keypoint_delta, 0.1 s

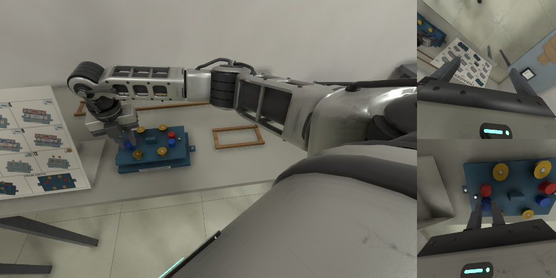R -244 415 310, 0 100 -1, 95 0 31, 21. L -516 -24 8, 0 100 0, -81 0 -59, 110. Base. Head -36 52. Camera 1329, 0 79 61, 100 0 0

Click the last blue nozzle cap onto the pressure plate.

R500508500520500507480500493 B500500500
